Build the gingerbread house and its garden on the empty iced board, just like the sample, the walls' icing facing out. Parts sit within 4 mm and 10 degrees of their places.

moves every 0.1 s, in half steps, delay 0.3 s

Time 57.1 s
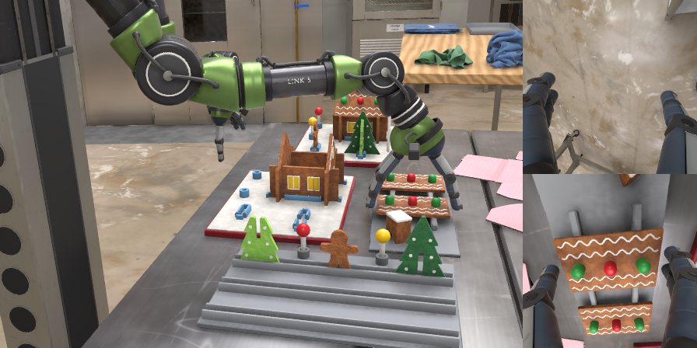C519 R560606497500600500402500521126t500425645i512574647m488574646e457543492 L470631682515592536464539415126t500575645i512426647m488426647e435557598

Rt500505500i500495500m500494500
Rt500505500m500494500
Rt500505500i500496500m500495500
Rt500499500i500496499m500500501
Rt500502501i500499500m500498501
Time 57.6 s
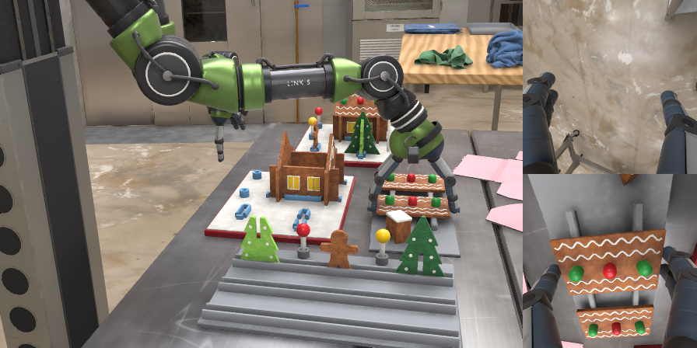C519 R560607497500600500402500521123t500429645i512569647m488569646e457543492 L469631682515592536464539415126t500575645i512426647m488426647e435557598

Rt500507502i500498501m500494502
Rt500513503i500495502m500490502
Rt500514503i500491503m500489502
Rt500512503
Ri500490502m500488502
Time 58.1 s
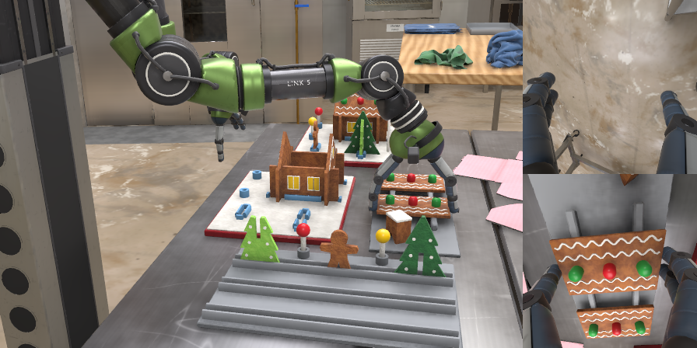C519 R560607497500600500402500521119t500432646i512568647m488568647e457543492 L469631682515592536464539415126t500575645i512426647m488426647e435557598

Ri500491502
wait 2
R497474499
R492446501504500499500
R457416511520500495500
R418402521537502491500
R391392528548502487500
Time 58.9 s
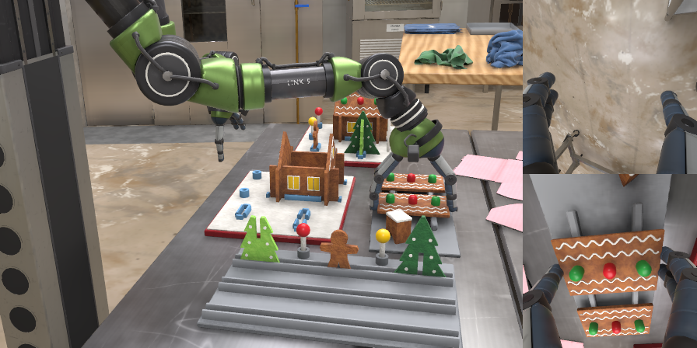C519 R560603497500600500402500521117t500432646i512566647m488566647e457543492 L470631682515592536464539415126t500575645i512426647m488426647e435557598

R381394529553502488500
R370426533559500486500
R359464539563500486500
R357494540565502485500
R367504539561502487500
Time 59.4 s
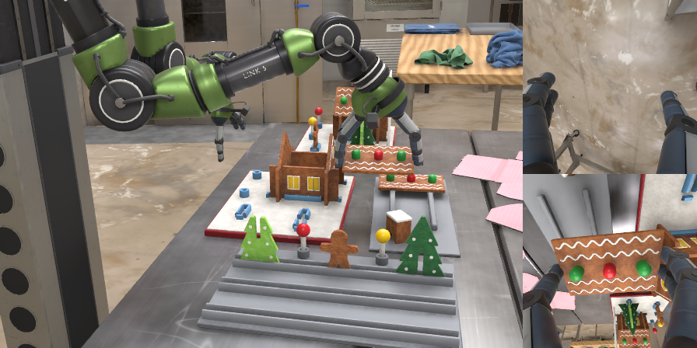C519 R540583503509594532403501523117t500432646i512566647m488566647e435553487 L469631682515592536464539415126t500575645i512426647m488426647e435557598

R394506529549502489500
R424504520535502492500
R459502510521502495500
R480502505510500499500
hold
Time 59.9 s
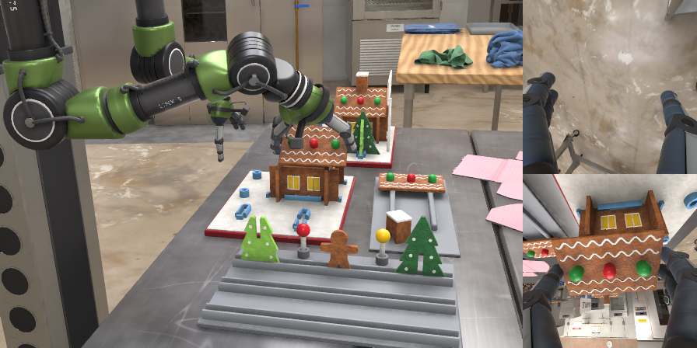C519 R515582511517574565403501525117t500432646i512566647m488566647e404558487 L469631682515592536464539415126t500575645i512426647m488426647e435557598

hold
hold
hold
R500502506498500501500
R502504512496500501500
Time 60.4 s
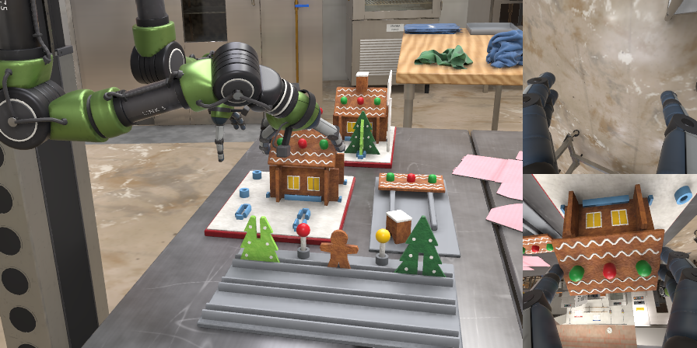C519 R512582512518571568403500525117t500432646i512566647m488566647e401557487 L470631682515592536464539415126t500575645i512426647m488426647e435557598

R503506514494500500500
R502508512
R500510511
R500512511
R500512511
R501510508
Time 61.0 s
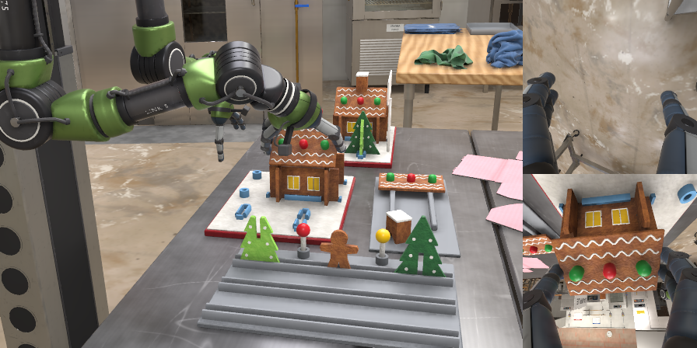C519 R513584514517573566403501525117t500432646i512566647m488566647e401557487 L470631682515592536464539415126t500575645i512426647m488426647e435557598

R500506506
hold
hold
R497500499
hold
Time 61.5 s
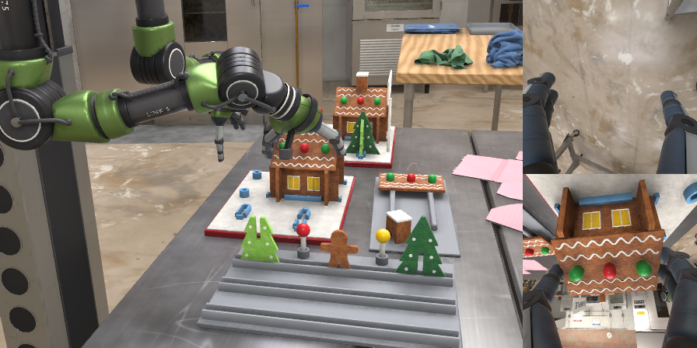C519 R514586516517573566403501525117t500432646i512566647m488566647e401557487 L469631682515592536464539415126t500575645i512426647m488426647e435557598

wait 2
Rt500508502i500495502m500492502
Rt500503501i500498501m500497501
Rt500499500i500501500m500501500
Rt500498500i500502500m500502500
Rt500497500i500503500m500503500
Rt500496500i500504500m500504500
Rt500496500m500505500
Ri500503500
hold
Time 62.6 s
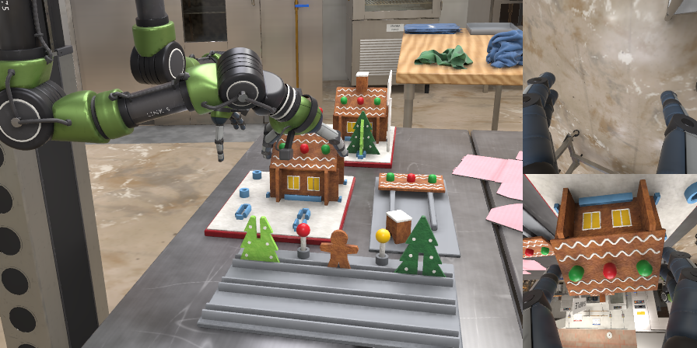C519 R514586516517573566403501525126t500428645i512571647m488571646e401557487 L469631682515592536464539415126t500575645i512426647m488426647e435557598

hold
R497496497
R494480483
R498462471496500501500
R536440483483500506500
R583430507465498510500
R625434528452498513500
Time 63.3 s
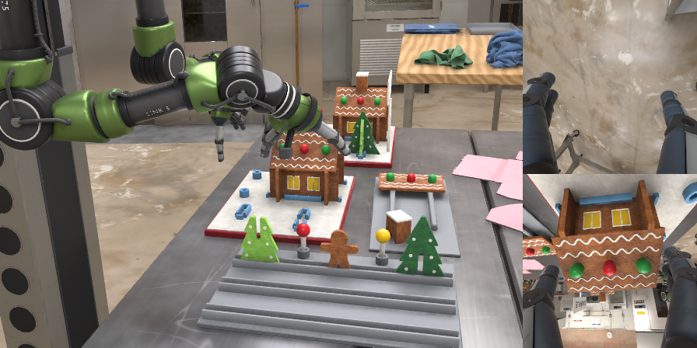C519 R513584514517573566403501525126t500425645i512574647m488574646e402557487 L469631682515592536464539415126t500575645i512426647m488426647e435557598

R645452538444498516500
R651476542441498514500
R648500541443498514500
R627542536449498512500
R606582528457498509500
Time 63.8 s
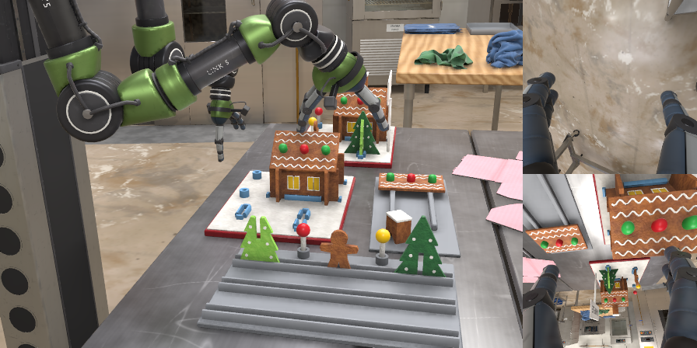C519 R538573518509592539403500523126t500425645i512574647m488574646e435553490 L470631682515592536464539415126t500575645i512426647m488426647e435557598

R585610523464498506500
R572618519470498504500
R556600514476500504500
R539576509484500502500
R520544503491500499500
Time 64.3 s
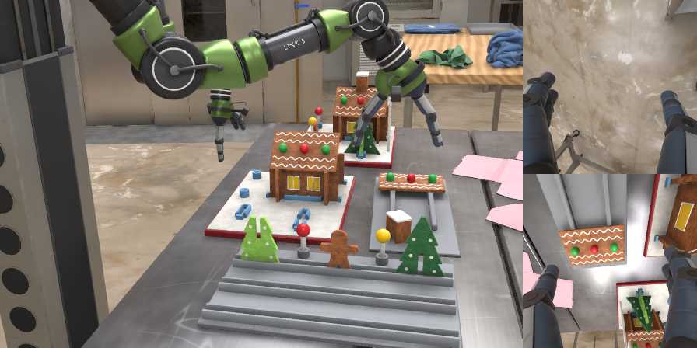C519 R561589524501600508402499522126t500425645i512574647m488574646e460539501 L469631682515592536464539415126t500575645i512426647m488426647e435557598

hold
hold
hold
R496500499500500500500
R497500499
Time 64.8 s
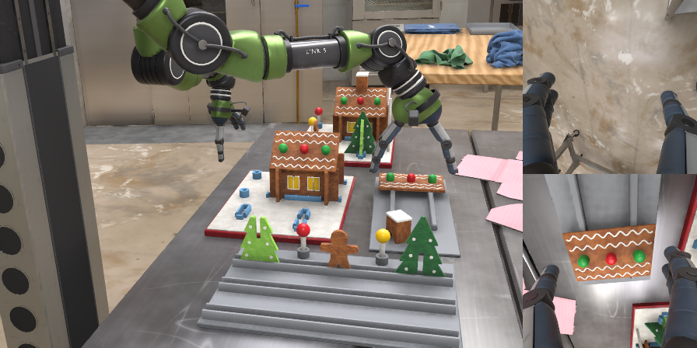C519 R567599526500600500402500522126t500425645i512574647m488574646e467533505 L470631682515592536464539415126t500575645i512426647m488426647e435557598

hold
hold
R495516498
R495532498500498500500
R495540498
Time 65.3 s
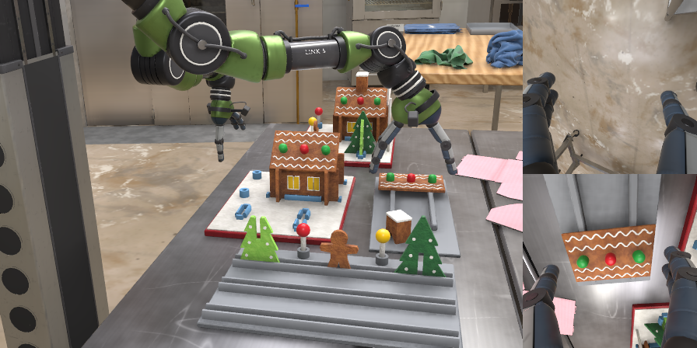C519 R567600526500600500402500522126t500425645i512574647m488574646e467533505 L470631682515592536464539415126t500575645i512426647m488426647e435557598

R497534499
R498522501
hold
hold
Rt500504500i500496499m500495500
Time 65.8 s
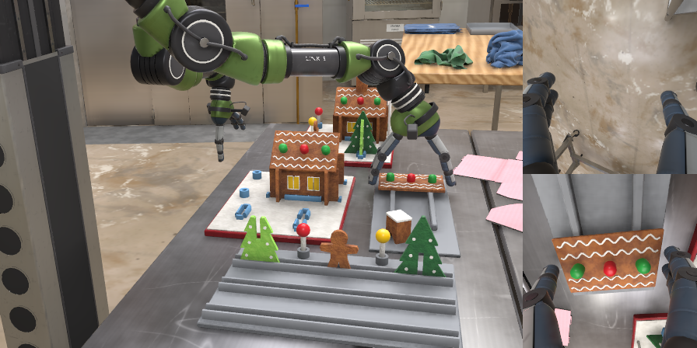C519 R567607526499600500402499521126t500425645i512574647m488574646e468532505 L470631682515592536464539415126t500575645i512426647m488426647e435557598

Rt500505500i500495499m500494500
Rt500505500m500495500
Rt500505500i500496500m500495500
Rt500502501i500498501m500498501
Rt500506502i500494502m500495502
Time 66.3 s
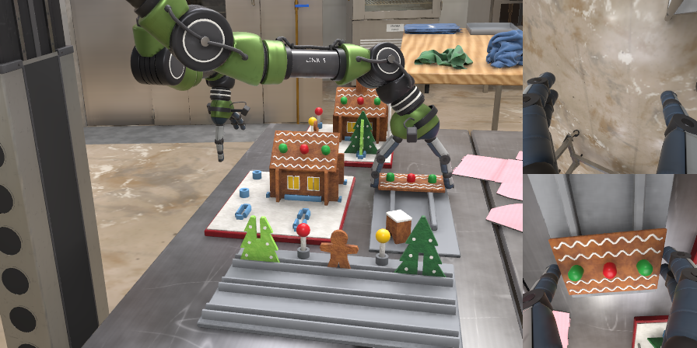C519 R567607526500600500402500521123t500429645i512569646m488569646e468532505 L469631682515592536464539415126t500575645i512426647m488426647e435557598

Rt500511504i500491503m500491503
Rt500512503i500490502m500490502
Rt500512503m500490502
Ri500491502
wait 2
R497476497
R493452498498500501500
R472422506488500502500
R444406516474502505500
R424394520467502508500
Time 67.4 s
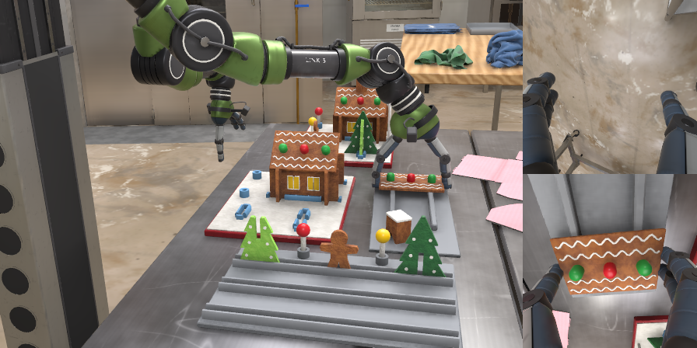C519 R566605526500600500402500521118t500432646i512567647m488567647e467533505 L470631682515592536464539415126t500575645i512426647m488426647e435557598

R416392526461502510500
R406410527457502511500
R392440530450502514500
R378474533444504516500
R371498537440504517500 L497498499
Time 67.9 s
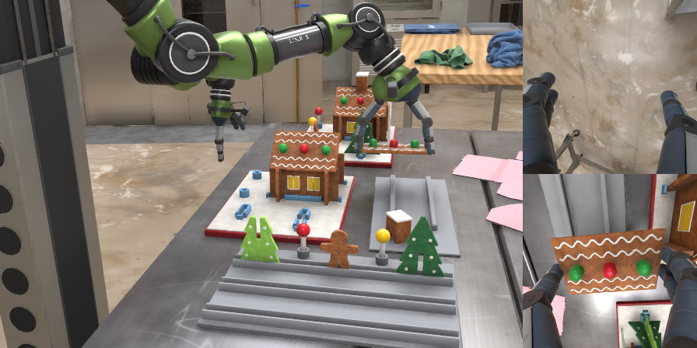C519 R554585529496598480402500522118t500432646i512567647m488567647e459538510 L469631682515592536464539415126t500575645i512426647m488426647e435557598

R377512535442504516500
R390514531448502514500
R414510522459502510500
R440508515473502507500
R467504508484502503500
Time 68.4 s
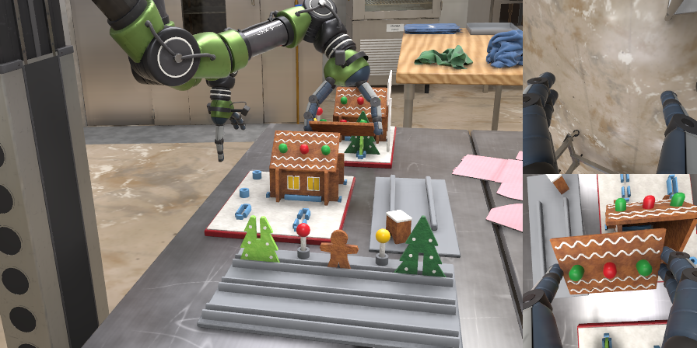C519 R529581535486582444403500524118t500432646i512567647m488567647e449541520 L469631682515592536464539415126t500575645i512426647m488426647e435557598

R484502502
hold
hold
R497498499501500502500
hold
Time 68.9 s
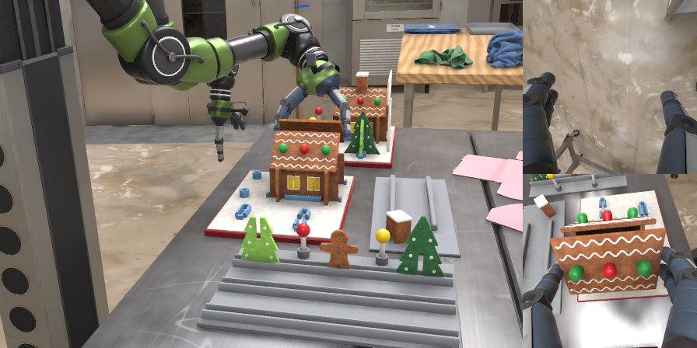C519 R519582537483571432403500525118t500432646i512567647m488567647e447541522 L469631682515592536464539415126t500575645i512426647m488426647e435557598

hold
R497502492
R495506487
R495508485
R495510485
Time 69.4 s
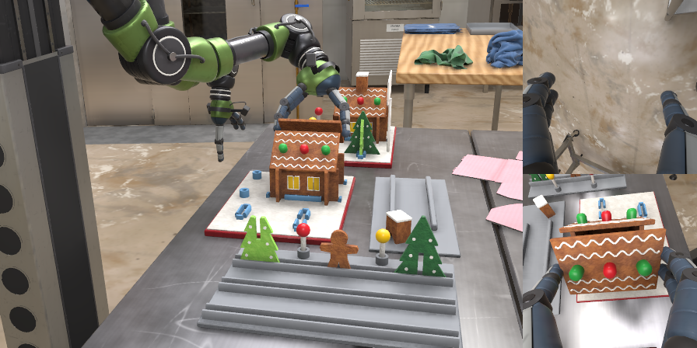C519 R519582537482571432403499525118t500432646i512567647m488567647e447541522 L469631682515592536464539415126t500575645i512426647m488426647e435557598

R495510487
R496510489
R496510489
R494510489
R495508491
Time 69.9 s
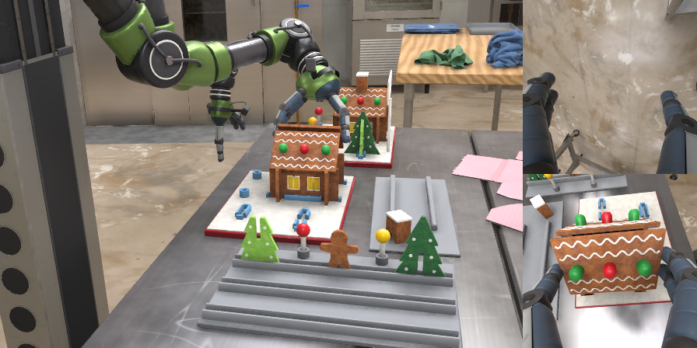C519 R518585534482571432403499525118t500432646i512567647m488567647e446542520 L469631682515592536464539415126t500575645i512426647m488426647e435557598

hold
hold
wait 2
Rt500505501i500495501m500495501
Rt500501500i500499500m500499500
Rt500499500i500501500m500501500
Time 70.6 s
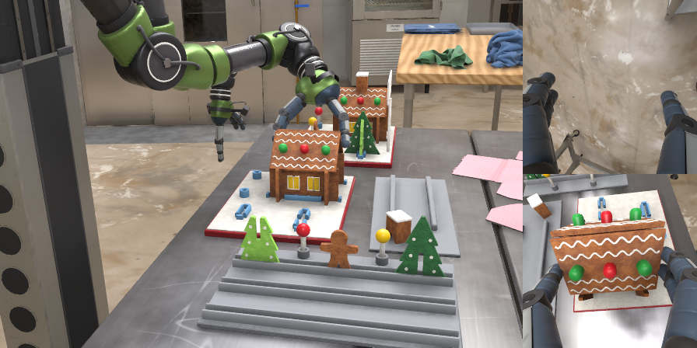C519 R518586533482571432403499525120t500431646i512568647m488568647e445543520 L469631682515592536464539415126t500575645i512426647m488426647e435557598

Rt500498500i500503500m500503500
Rt500497501i500504501m500504501
hold
Ri500502500m500502500
Rt500498500i500501500m500501500
R498494501
R501486508t500498499
R501480515i500501500m500501500
R502480518
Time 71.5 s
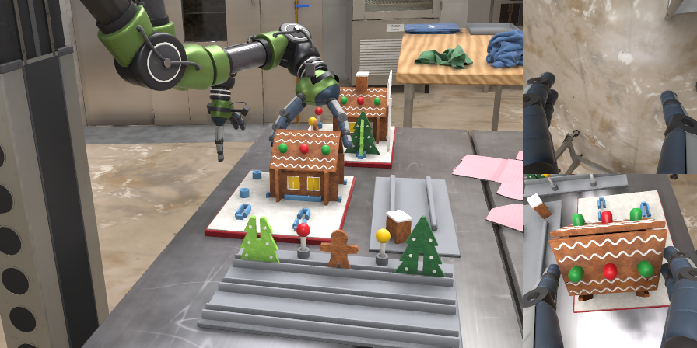C519 R518586533482571432403499525126t500426646i512573647m488573647e445543520 L469631682515592536464539415126t500575645i512426647m488426647e435557598

R501484515
hold
R499494503
hold
hold
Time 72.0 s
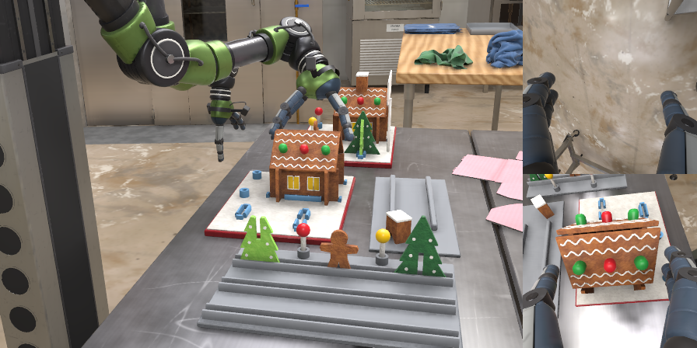C519 R519583536482571432403500525126t500425645i512574647m488574647e447541522 L469631682515592536464539415126t500575645i512426647m488426647e435557598

hold
R497496499 L497494499
R497482499e500484500 L497482499e501484502
R497464499e500466500 L497464499e501466502
R497448499e500452500 L497448499e501452502
R497442497e500448500 L497442499e501448502
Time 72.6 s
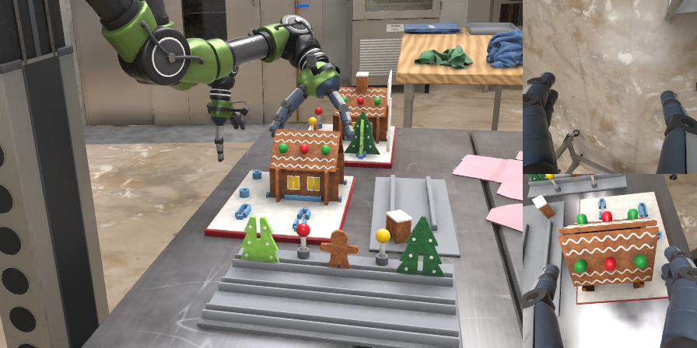C519 R519582537482571432403499525126t500425645i512574647m488574647e447541522 L469631682515592536464539415126t500575645i512426647m488426647e435557598

R497446497e500448500 L497446499e501448502
R497458499e500452500 L499460498e501452504
R497478499 L499478498
hold
hold
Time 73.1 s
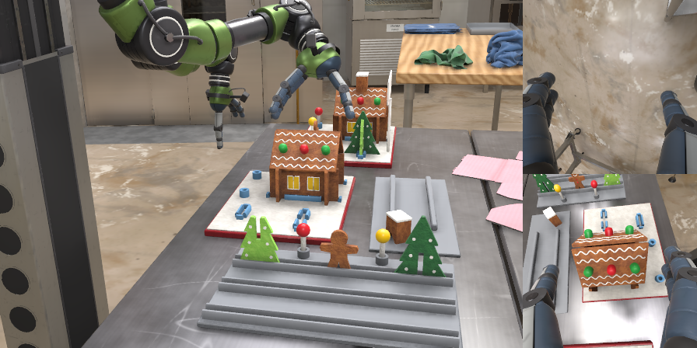C519 R519571536482571432403500525126t500425645i512574647m488574647e447530522 L469620682515592536464539415126t500575645i512426647m488426647e435547598

hold
hold
R498498494506508494500t500506500i500494500m500494500
R500498489510518486500t500512500i500488500m500488500
R504498482517534475500t500512500
R507496476522546467500t500511499i500490499m500490499
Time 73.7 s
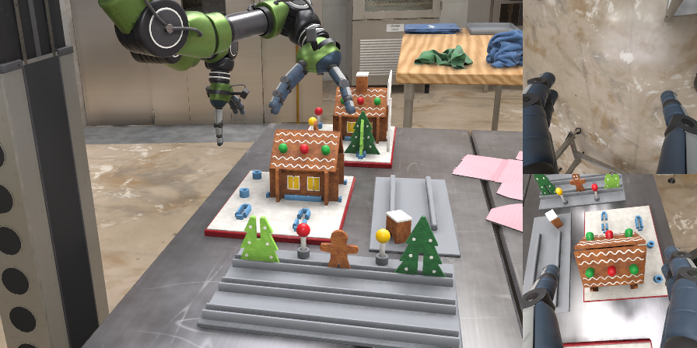C519 R519570536482571432403500526126t500426646i512573647m488573647e447529522 L469619682515592536464539415126t500575645i512426647m488426647e435545598

R508496474530554460500t500511499i500490499m500490499
R509496471536560458500t500511500i500489500m500489500
R508498468540562456500t500513500i500488500m500488500
R507498466543562455500t500513500i500488500m500488500
R507498466548562455500t500512500i500488500m500488500
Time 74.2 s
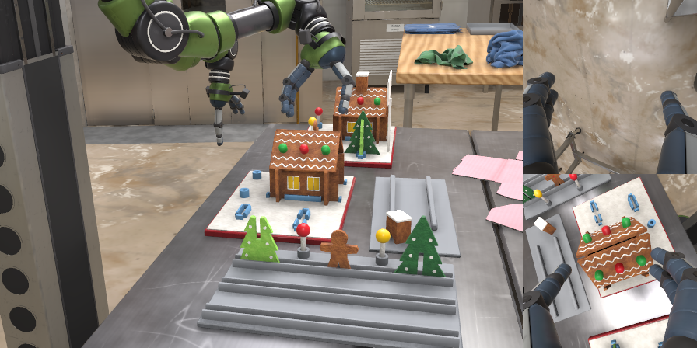C519 R521571533482587453419514557092t500445645i512555647m488555647e447531517 L470619682515592536464539415126t500575645i512426647m488426647e435545598

R507500466550562457500t500512500i500488500m500488500
R507500466552560460500t500512500i500488500m500488500
R506500464553560464500t500501500i500499500m500499500
R506500464554558468500t500505500i500496500m500496500
R506502464556558472500i500497500m500496500
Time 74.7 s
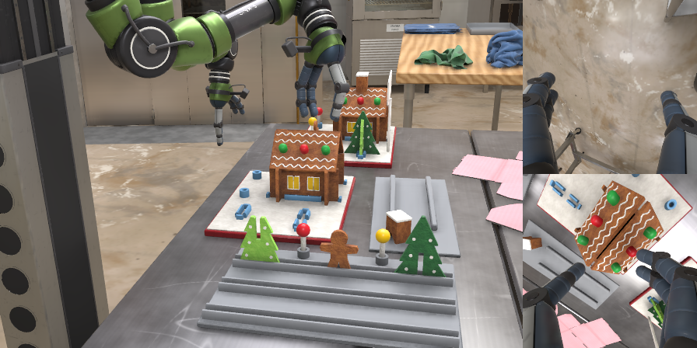C519 R523571527500600492458507590057t500464645i512537647m488537647e442536506 L469619682515592536464539415126t500575645i512426647m488426647e435545598

R507504466555556476500i500495500
R507504466555556483500t500501500i500499500m500499500
R509504465555554487500t500505499i500496499m500497499
R509506465554556491500t500501500i500497500m500498500
R509506465556556497500t500504499m500497499
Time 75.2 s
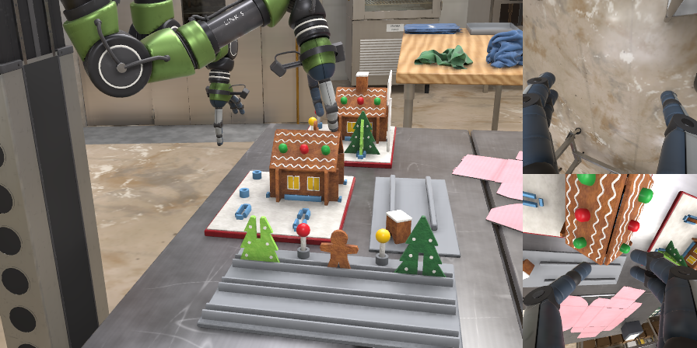C519 R526572520524593528497472596048t500468645i512533647m488532647e434541496 L469619682515592536464539415126t500575645i512426647m488426647e435545598

R509508465556558501500t500499500m500499500
R510508462555562506500
R510508462555564510500
R510508462554568515500
R511508464553570519500
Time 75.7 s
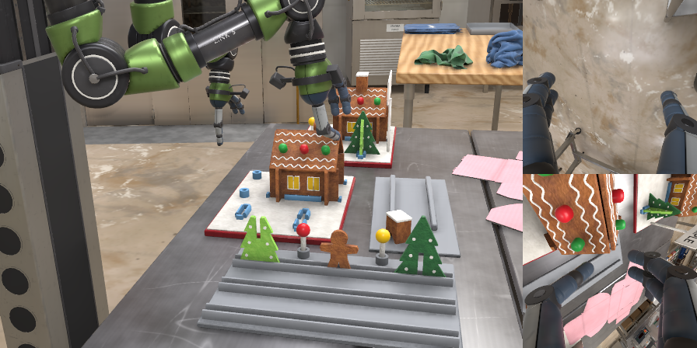C519 R529573514543576549534437570043t500470645i512530647m488530646e429543489 L469619682515592536464539415126t500575645i512426647m488426647e435545598

R511510464550570522500
R511508466549570523500
R511510466545570526500
R510508469542570528500
R511510471537568527500
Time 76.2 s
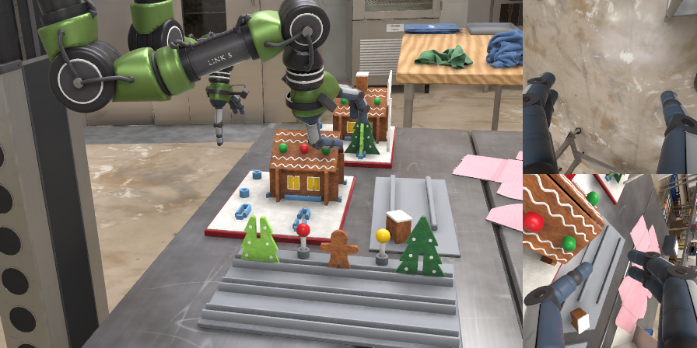C519 R533575506559564549567427515043t500470645i512530647m488530646e427543486 L469619682515592536464539415126t500575645i512426647m488426647e435545598

R509508471535566526500
R510510473532562525500
R510508473530560525500
R508510476528558524500
R509508478525558523500
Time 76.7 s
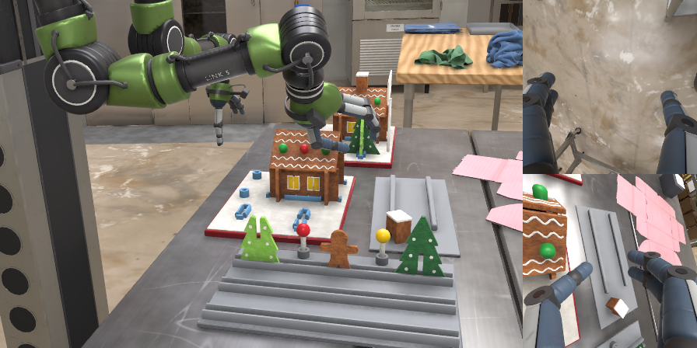C519 R536577500567565535573445460043t500470645i512530647m488530646e426543484 L469619682515592536464539415126t500575645i512426647m488426647e435545598

R507508478523556524500
R507508478523556524500
R509508478523556522500
R509510478523556522500
R511510477521556522500
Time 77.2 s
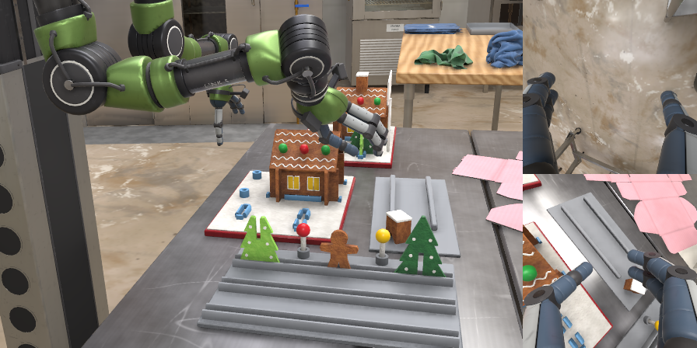C519 R538580495566573519556468423043t500470645i512530647m488530646e426543484 L469619682515592536464539415126t500575645i512426647m488426647e435545598

R511512477521558524500
R511512477522560526500
R511514477522564526500
R512514474522566526500
R512516473523568528500
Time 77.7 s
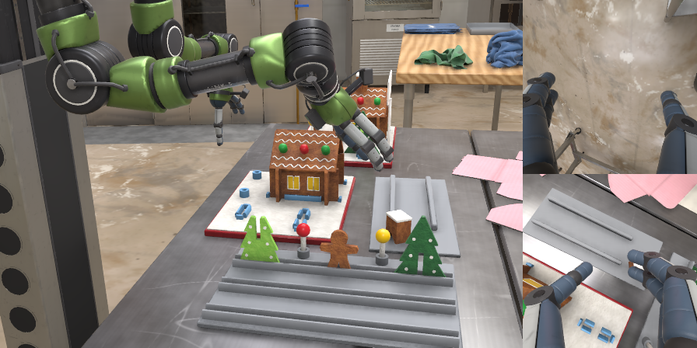C519 R541582489557582504522490403043t500470645i512530647m488530646e428543483 L469619682515592536464539415126t500575645i512426647m488426647e435545598

R513516472523572528500
R513518470523574530500
R515520469521578531500
R516520469521580531500
R516520469521582529500
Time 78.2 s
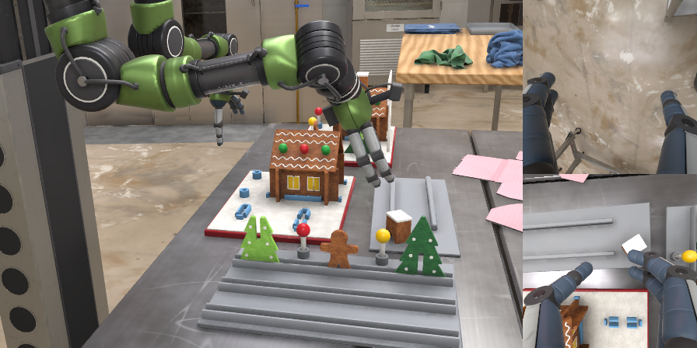C519 R544587484537593494471505404043t500470645i512530647m488530646e433541483 L469619682515592536464539415126t500575645i512426647m488426647e435545598

R516520467519582529500
R516520467518582527500
R514520467516578526500
R512514474514566521500
R508510480509550514500
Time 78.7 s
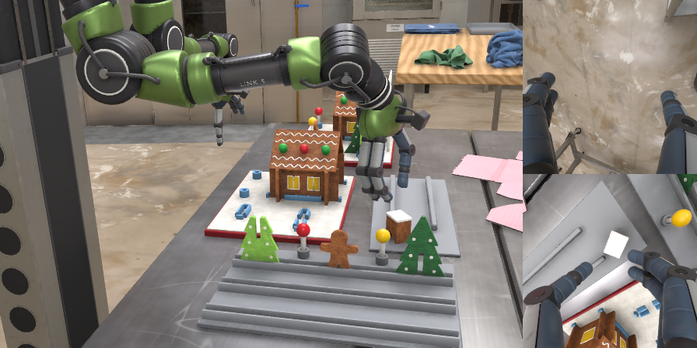C519 R547591477510599495421505439043t500470645i512530647m488530646e442538482 L469619682515592536464539415126t500575645i512426647m488426647e435545598

R502504489505530507500
hold
R497500499
hold
hold
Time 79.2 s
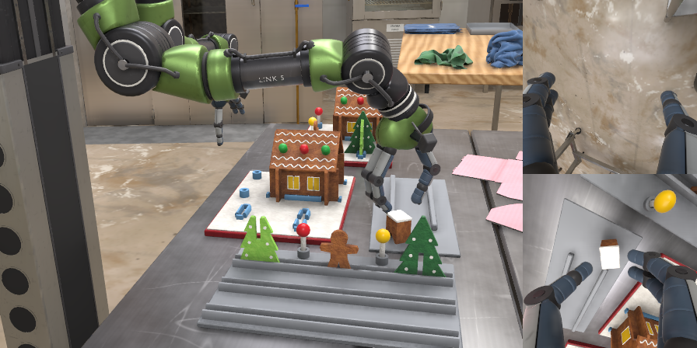C519 R549594473498600500405498470043t500470645i512530647m488530646e447536481 L470619682515592536464539415126t500575645i512426647m488426647e435545598

hold
R497512499
R497526499501498502500t500503501i500496500m500496501
R496536499t500504501i500495500
R497536499t500504500i500495500m500495500
R498530501t500505500i500495500m500494500
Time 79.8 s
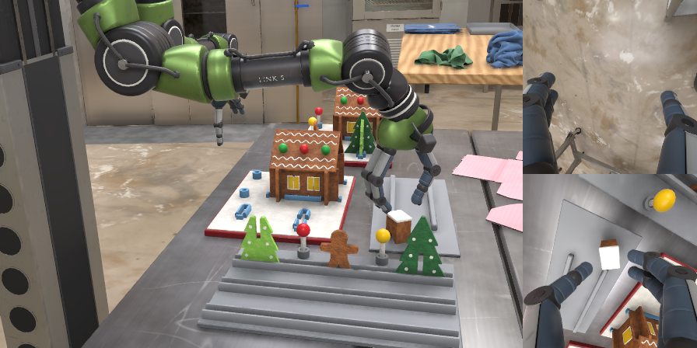C519 R549595473498600500405498470043t500470645i512530647m488530646e447536481 L469619682515592536464539415126t500575645i512426647m488426647e435545598

R498524501t500506500i500495500m500494500
R498514501i500495500m500494500
R497508499499500498500t500505500i500495500m500494500
Rt500506500i500495500m500494500
Rt500501500i500495500m500497500
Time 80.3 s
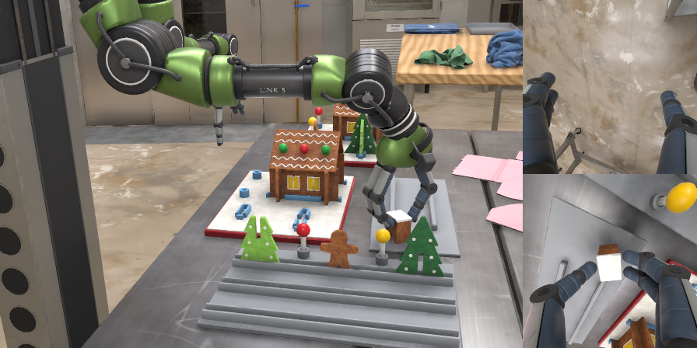C519 R549602473497600500405497469028t500477646i512522647m488522647e448535480 L469619682515592536464539415126t500575645i512426647m488426647e435545598

Rt500503499i500498499m500497499
Rt500508497i500495498m500494498
Rt500512495i500493497m500492497
Rm500492497
Rt500512496i500492497m500491497
Rt500510497
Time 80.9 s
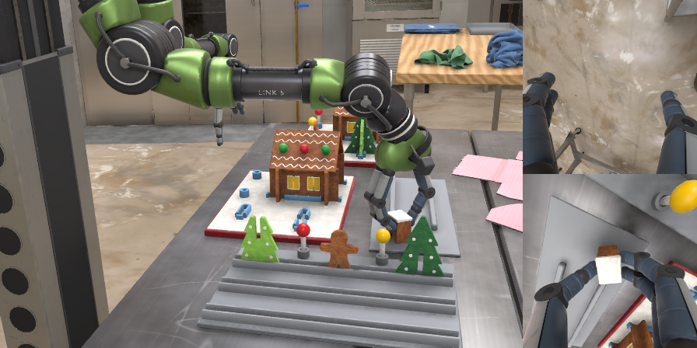C519 R549603473498600499405498469022t500480646i512519647m488518647e448535481 L469619682515592536464539415126t500575645i512426647m488426647e435545598

hold
hold
R497480499
R496464501499494498500
R489456512497462492500
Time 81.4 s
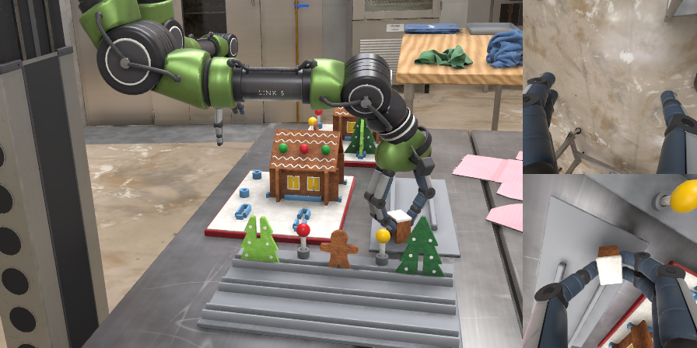C519 R549603473498600499405498469021t500481645i512519646m488518647e448535481 L469619682515592536464539415126t500575645i512426647m488426647e435545598

R483462523495428485500
R476470528493410479500
R478474527492408477500
R478476527490412478500
R482478526488416479500
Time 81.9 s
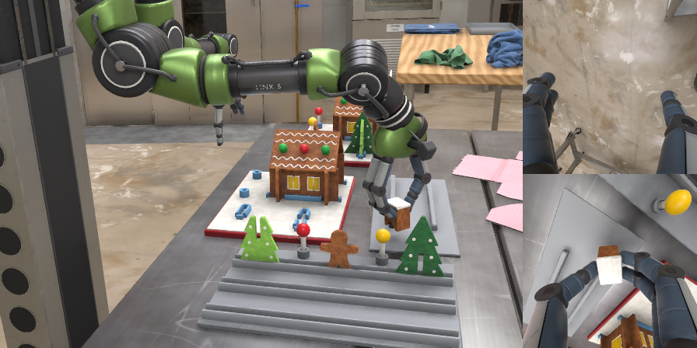C519 R547597475503600497416501446021t500481645i512519646m488518647e444537481 L470619682515592536464539415126t500575645i512426647m488426647e435545598

R480478526486418477500
R480480526482420479500
R481478524480422480500
R481480524478424480500
R481480524478426480500
